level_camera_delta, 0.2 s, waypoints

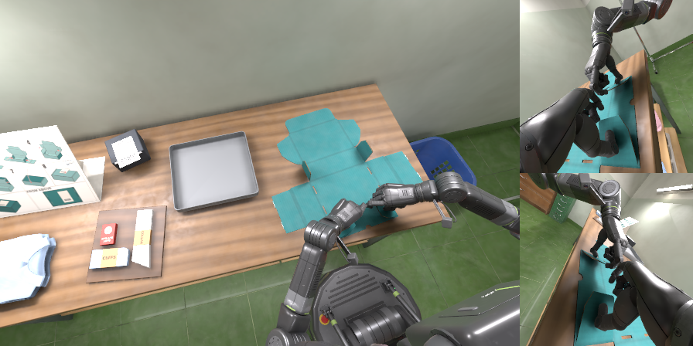R 374 884 288, -33 94 0, -94 -33 1, 27, tips 16 19 106, 16 77 107, 6 44 75, -9 40 66, -21 39 60. L 282 884 256, 25 94 21, -73 33 -60, 27, tips 17 -19 106, 16 -78 108, 6 -43 75, -10 -40 66, -21 -39 59. Base. Camera 910, -2 90 43, 100 3 0

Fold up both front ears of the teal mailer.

R500513500500500500501t500498500m500500500r500500500l500500500 L500513500500500500501t500502500i500500500m500500500r500500500l500500500 B500500500
